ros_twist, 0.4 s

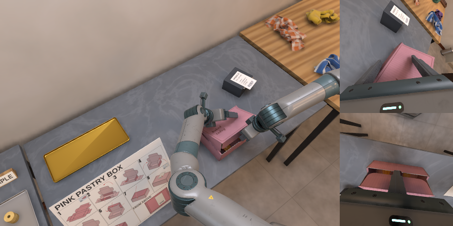R 613 22 89, 24 3 -97, -15 99 0, 0. L 742 37 90, 11 -71 -70, -55 -63 55, 110. Base. Camera 296 528 1057, 50 -24 -83, -46 -89 -2

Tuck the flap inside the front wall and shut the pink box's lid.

right_twist: {linear: {x: -0.014, y: -0.002, z: 0.002}, angular: {x: -0.01, y: -0.01, z: 0.00}}
right_gripper: {position: 0.000}
left_twist: {linear: {x: 0.003, y: -0.002, z: -0.023}, angular: {x: 0.01, y: -0.05, z: -0.06}}
left_gripper: {position: 0.110}
cmd_vel: {linear: {x: 0.000, y: 0.000}, angular: {z: 0.000}}
